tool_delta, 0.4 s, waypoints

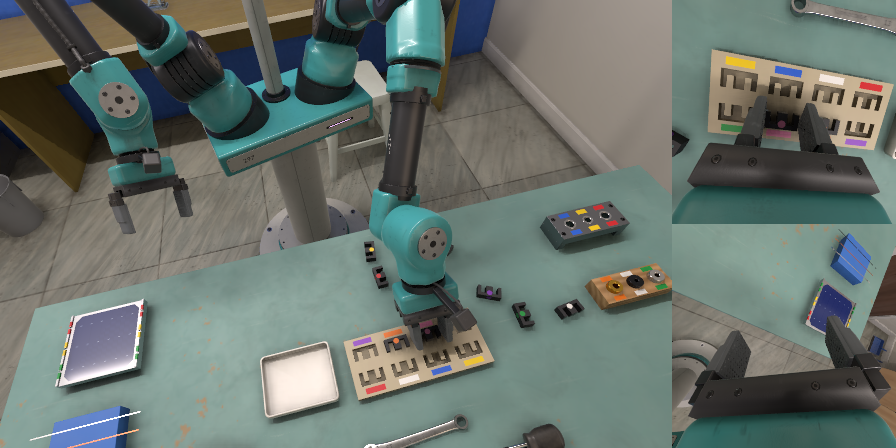R -371 490 395, 13 76 -64, -62 -44 -65, 94. L 106 624 213, 13 85 -52, -97 0 -24, 41. Camera 663, -7 80 59, 100 9 0

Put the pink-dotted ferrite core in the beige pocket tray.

R500500500 L498500504500500500490
